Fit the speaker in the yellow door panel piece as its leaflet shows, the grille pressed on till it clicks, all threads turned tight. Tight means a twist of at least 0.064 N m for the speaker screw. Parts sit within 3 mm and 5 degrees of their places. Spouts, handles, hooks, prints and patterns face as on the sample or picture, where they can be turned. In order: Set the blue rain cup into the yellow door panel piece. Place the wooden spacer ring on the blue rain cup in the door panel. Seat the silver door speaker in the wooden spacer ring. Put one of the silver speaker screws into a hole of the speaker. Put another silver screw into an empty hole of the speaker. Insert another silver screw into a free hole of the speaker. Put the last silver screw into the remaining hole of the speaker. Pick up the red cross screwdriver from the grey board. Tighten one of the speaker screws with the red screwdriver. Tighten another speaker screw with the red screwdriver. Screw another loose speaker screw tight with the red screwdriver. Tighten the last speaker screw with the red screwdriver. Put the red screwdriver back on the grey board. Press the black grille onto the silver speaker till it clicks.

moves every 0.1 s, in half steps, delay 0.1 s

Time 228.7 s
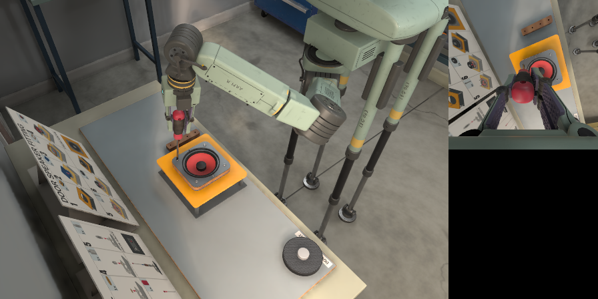C549 R468669423487599506598512516029e554653411

R498504499487626502500e488494505
R498504499487626502500
R499504502487622502500e492492506
R497504500487614502500
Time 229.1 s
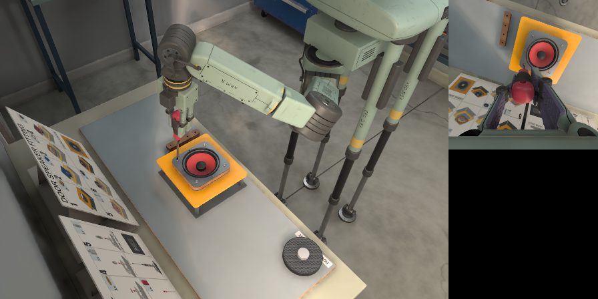C549 R468669423492599506574510433029e551653412

R498504499493572502500
R498504499497528500500
hold
hold
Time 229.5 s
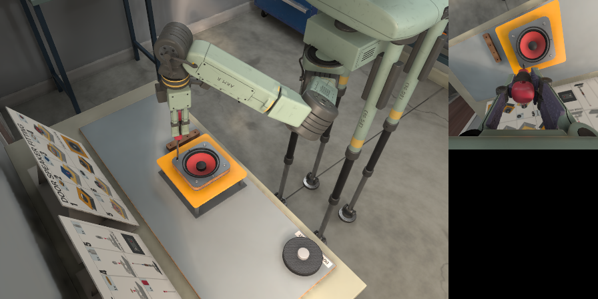C549 R468669423494600504529505405029e550652412

R500494500504460501500
R500484500508418499500e516474509
R500484500511390499500e523468510
R500492500513380501500e529470507
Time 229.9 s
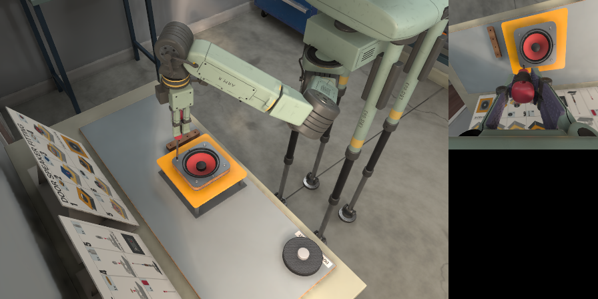C549 R468668422493600505553508416029e551650413

R500498500513380501500
R500500500514376499500
R502500501514376499500e526478507
R500500500514374499500e520490501
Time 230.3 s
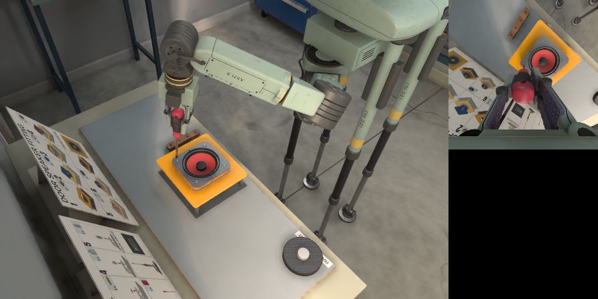C549 R468667423488599506598512487029e557644415

R500500500514378499500e510504495
R500500500514376499500e507502498
R500500500514374499500e506500500
R500498500513376498500e500504497
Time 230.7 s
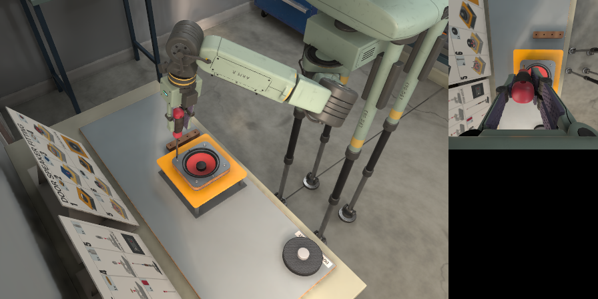C549 R468668423484599504571509570029e560643414

R500500500513376498500e493506496
R500502500513378498500e494502500
R500500500514374499500e495496503
R500498500514374499500e492492506
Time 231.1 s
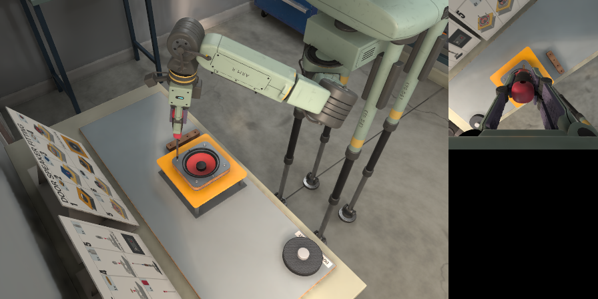C549 R468668423484599499491500600029e560644414

R500500500513376498500e491492508
R500500500513374498500e489494506
R500500500511376499500e488496505
R500500500511376499500e488498505
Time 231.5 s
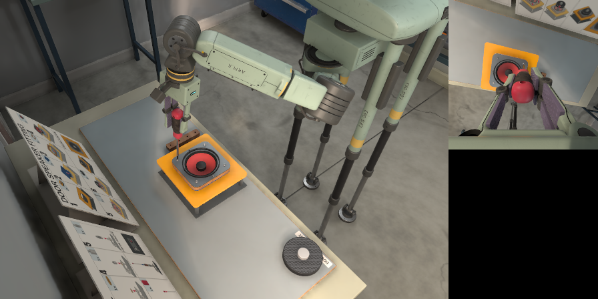C549 R468668423488599495416493554029e558642415

R500500500514374499500
R500500500514384499500e487500502
R500498500508424499500
hold
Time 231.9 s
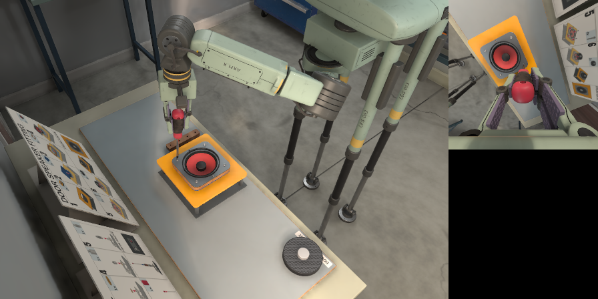C549 R468668423493600496405492469029e555641417

R500500500500496500500
hold
hold
R502508501
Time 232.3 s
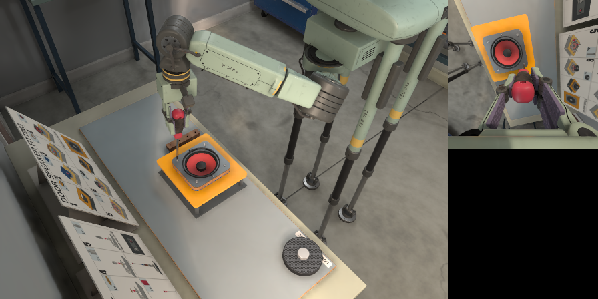C549 R468668423493600497410492458029e555642417

R500514503500508500500
R500512500494548500500
R500506500492594501500e496532483
R500506500489616501500
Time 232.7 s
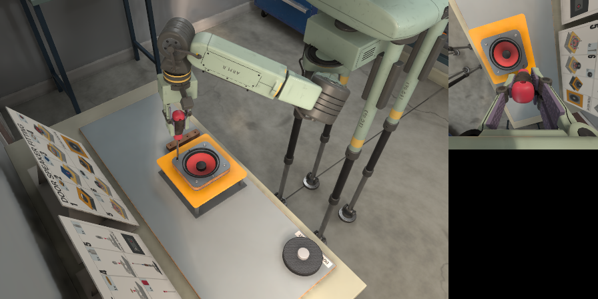C549 R468669423492600495405491471029e555643416

R500506500487622499500
R500506500487626499500
R500506500487622499500
R500506500487622499500e502522489
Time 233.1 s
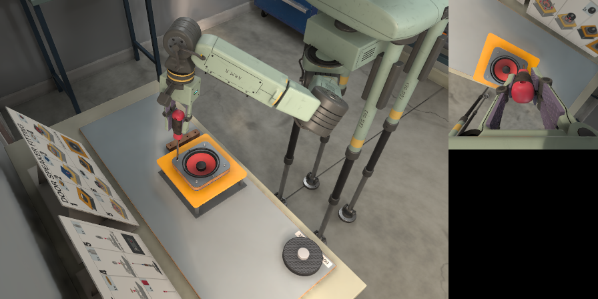C549 R468669423487599494416492553029e555650412

R500506500487622499500e504514493
R498506499489622498500
R498506499487624499500e503506497
R498506499487622499500
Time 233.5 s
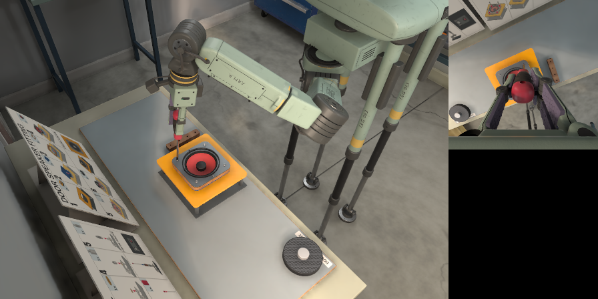C549 R468669423484599498487500599029e555654410

R501506498487624499500e504500498
R498506499487624499500
R498506499487622499500e497494503
R498506499487626499500
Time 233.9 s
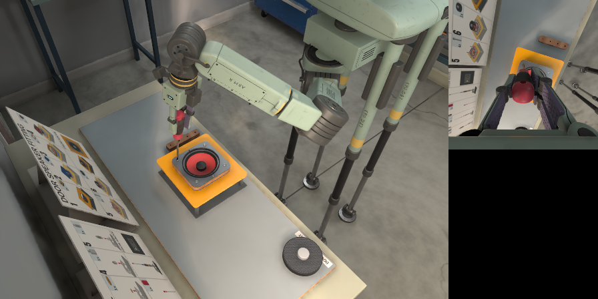C549 R468669423484599503567509574029e555654410

R500506500487626502500e495496503
R498504499489622501500e493496505
R498504499486624501500e492490506
R498504499486624501500e488494505
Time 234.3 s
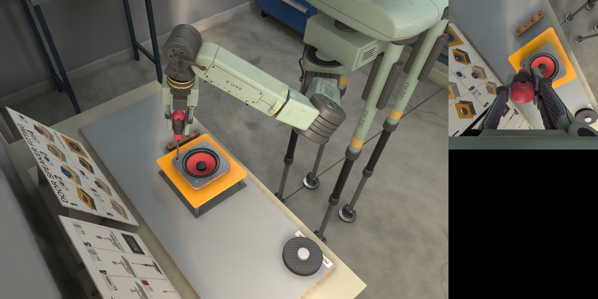C549 R468669423488599506599512495029e554653411

R500504500487622502500e489498504
R498504499487624502500e490494505
R497504500489618501500
R497504500493574499500
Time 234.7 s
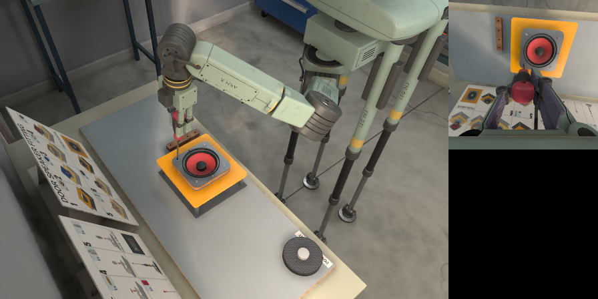C549 R468669423493600505558508419029e551652412

R499504502497532500500
hold
R500504500
R500502500503494500500
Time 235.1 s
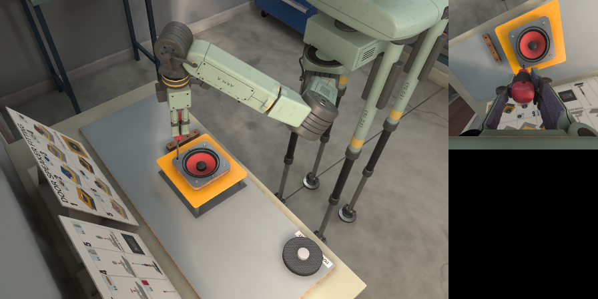C549 R468669423494600503529505404029e550652412

R500494500506460500500
R500484500508422499500
R500484500511394499500e522470508
R500492500513382501500e527468508
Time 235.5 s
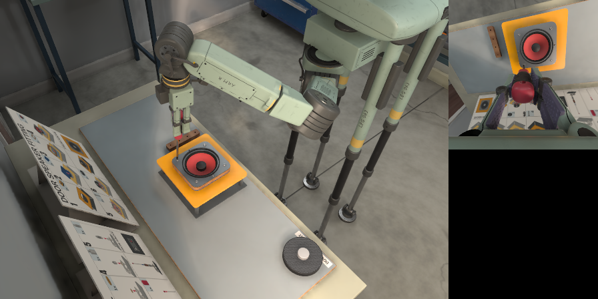C549 R468668423493600505554508416029e551651413

R501500498514376499500e533472508
R502500501514376499500
R502498501514376499500e526478507
R500498500514376499500e520490501
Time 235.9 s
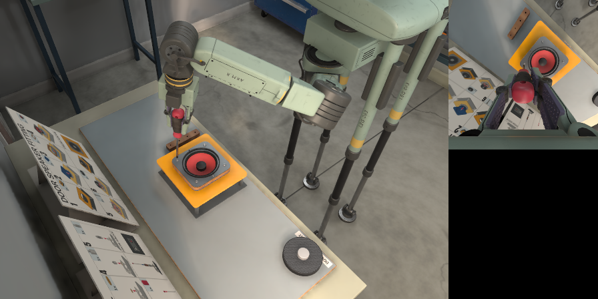C549 R468668423489599507598512488029e557644415

R500502500513378498500e511502496
R500502500513374498500e508504497
R500500500514374499500e505504497
R500498500513376501500e498506496
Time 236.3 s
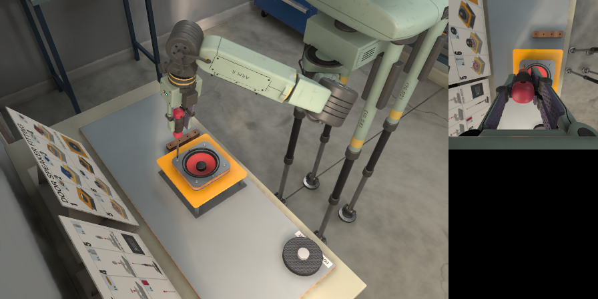C549 R468668423485599504571509570029e560643414

R500500500513376498500e497500500
R500500500513376498500e493498502
R500500500514376499500e490498502
R500500500513378501500e492496503
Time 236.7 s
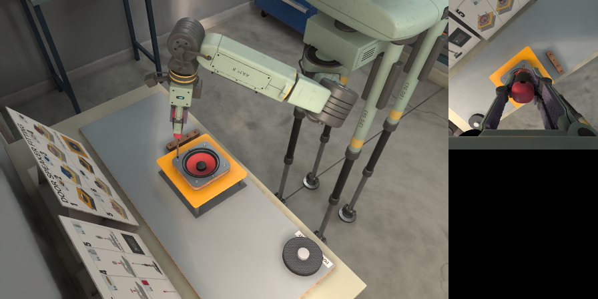C549 R468668423484599498489500599029e560644414

R500500500513374498500e489494506
R500500500513374498500e486494507
R500500500514374499500
R500500500513376501500e488494505
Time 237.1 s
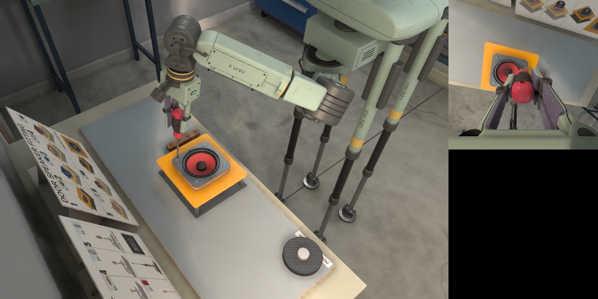C549 R468668423488599495416493554029e558643415

R500498500511376499500
R500502500513384498500e485504502
R500500500508426499500e487510497
R500500500503470500500
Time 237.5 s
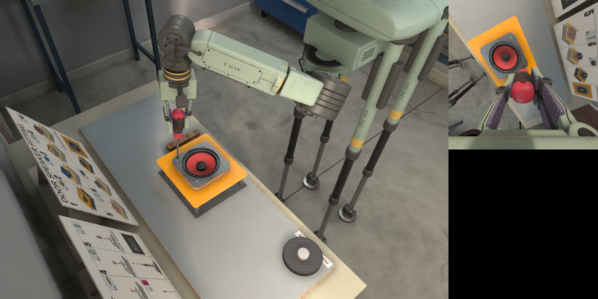C549 R468668423493600496405492470029e555641417

hold
R500500500500500500500
hold
R500508500
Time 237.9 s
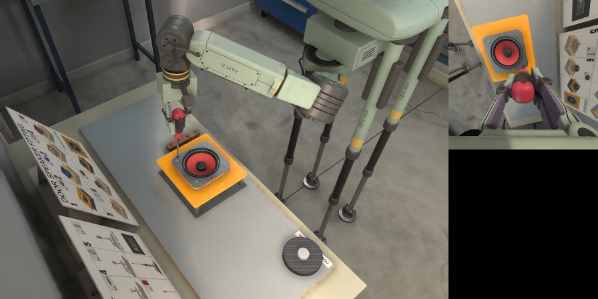C549 R468668423493600496410492458029e554642416

R500514500500508500500
R500512500494548500500
R500506500492594501500
R500506500489618501500
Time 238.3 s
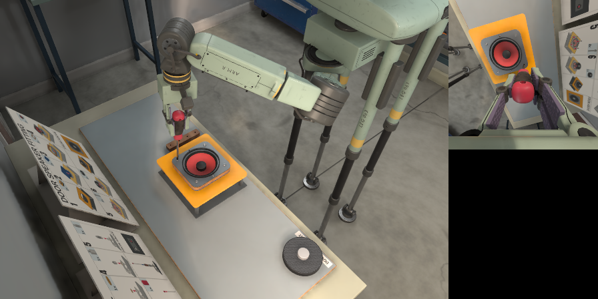C549 R468669423492600495405491470029e555644415

R500506500489622501500
R500506500487624499500
R500506500487622499500e493542483
R498506499487622499500e502524489
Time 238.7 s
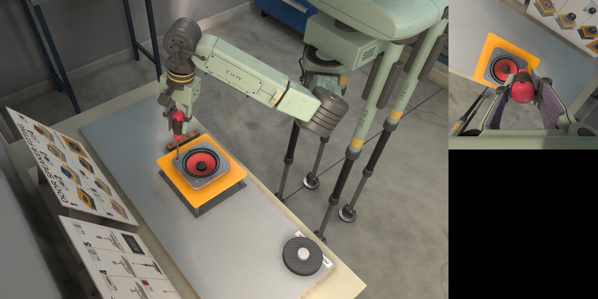C549 R468669423487599495415492553029e555650412

R498506499487624499500e507514492
R500506500487624499500e508508494
R500506500486624501500e505506497
R498506499487622499500
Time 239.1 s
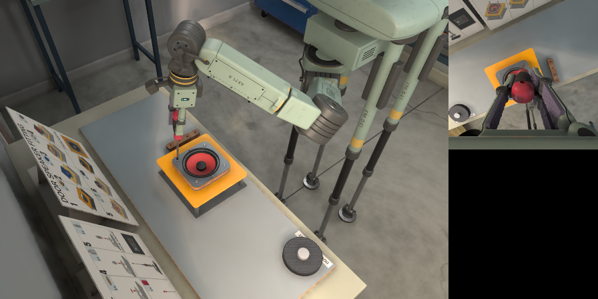C549 R468669423484599498487500599029e556654410

R498506499487624499500e503502500
R498506499486624501500
R500506500486624501500e499496502
R498506499486624501500
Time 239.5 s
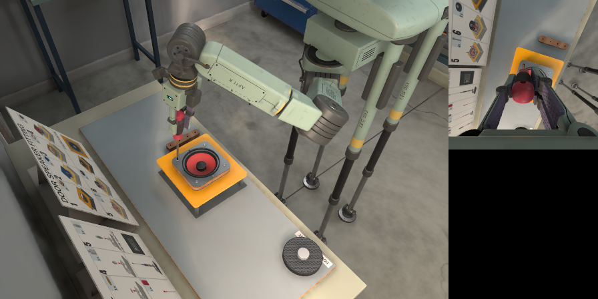C549 R468670423484599503567508574029e555654410

R498506499486624501500e496492505
R498506499486624501500
R498506499486622501500e490494505
R498506499486624501500e490496505
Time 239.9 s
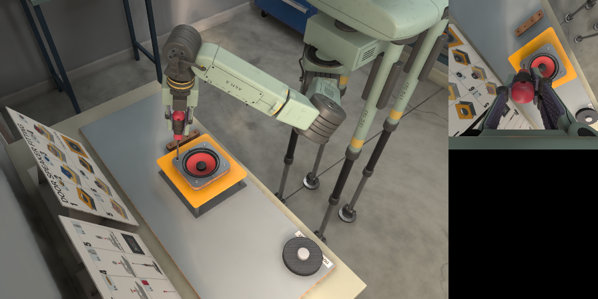C549 R468670423488599506599513494029e554654411

R498506499487622502500e490496505
R497506500486622501500e492492506
R497506500489616501500
R497506500492574501500
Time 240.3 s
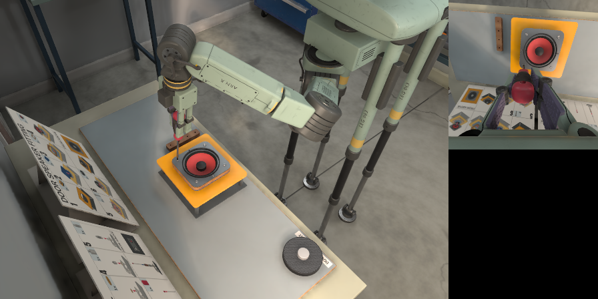C549 R468670423493600505558509419029e551652412

hold
R500506500500506500500
hold
R500504500502494501500
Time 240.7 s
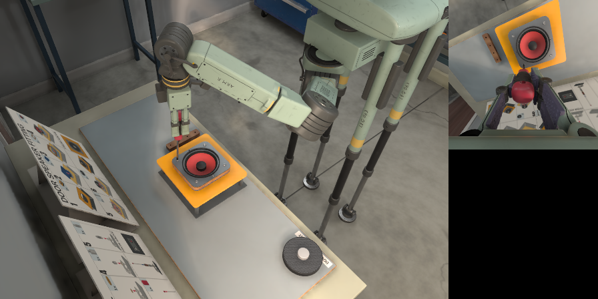C549 R468670423494600504529505404029e550653412

R500494500506460500500
R498484499508422499500
R499484502511394499500
R502492501513382498500e527470508
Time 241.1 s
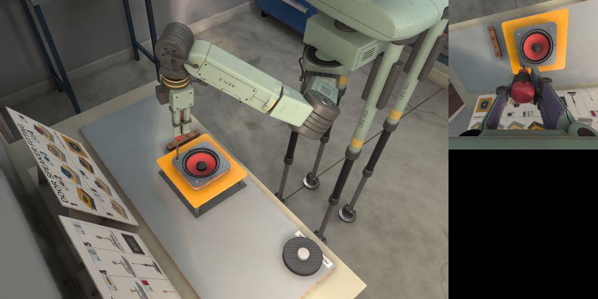C549 R468668422493600505554508416029e551651413

R503500500514378499500e533468508
R500500500514374499500
R500500500514374499500
R500500500514374499500e521488503
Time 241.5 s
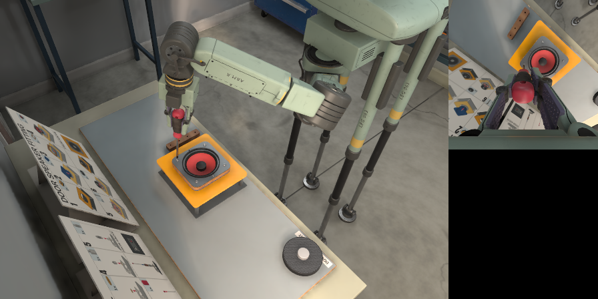C549 R468668423488599507598512487029e557645414

R500500500513376498500e510506495
R500500500513376498500e505508494
R500500500514374499500e505504497
R500498500513378501500e501508496
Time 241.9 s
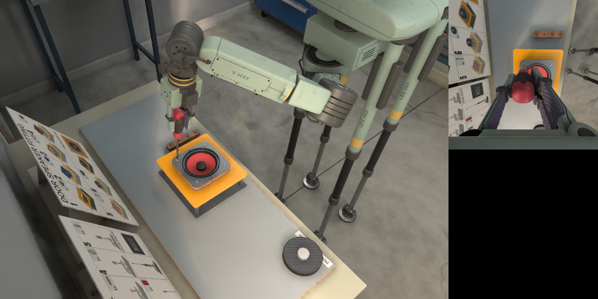C549 R468668423485599504571508570029e560644414

R500500500514376499500e497500500
R499500502513374498500e493498502
R500500500513376498500e495490506
R500500500514376499500e490496505
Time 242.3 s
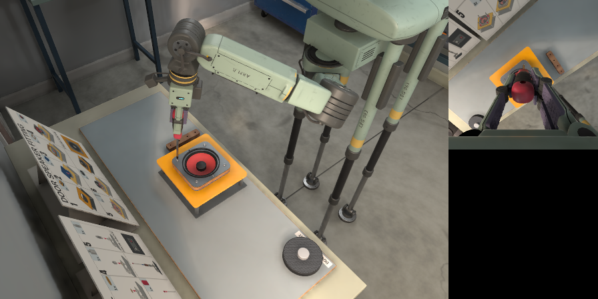C549 R468668423484599499490500600029e560644414

R501500498514374499500e493490508
R500500500514374499500e486498504
R500500500513374498500e488492508
R500500500513378498500e483500504
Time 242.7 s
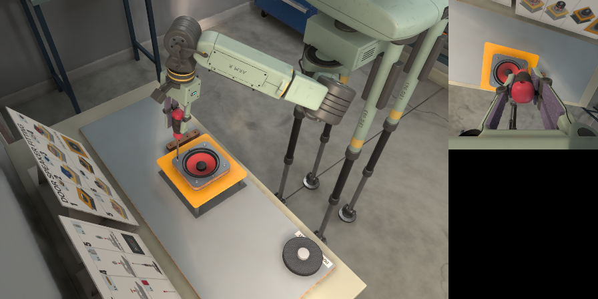C549 R468668423488599495416492554029e558643415

R500500500513374498500
R500500500511386499500e493490508
R500500500507424501500
hold
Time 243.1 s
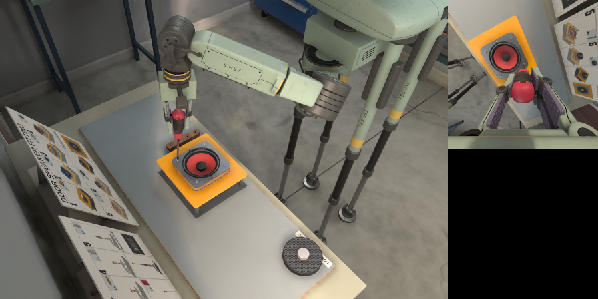C549 R468668423493600496405492471029e556641417

hold
R500498500500500500500
R500500500
R502508501
R502516501500508500500
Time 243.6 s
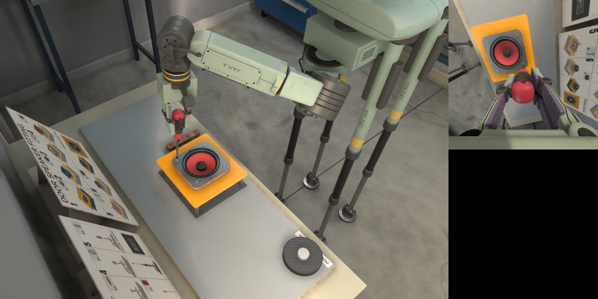C549 R468668423493600496410492458029e556641417

R500512500496548499500
R499506502492592501500e493532483
R499506502490616499500
R500506500489624501500
